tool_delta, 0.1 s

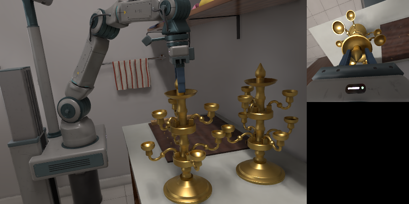R 69 134 719, 0 100 0, -1 0 100, 44. Base. Camera 479, -2 23 97, 100 10 0

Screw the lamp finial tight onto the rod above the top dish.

R500500500500500438500 B500500500
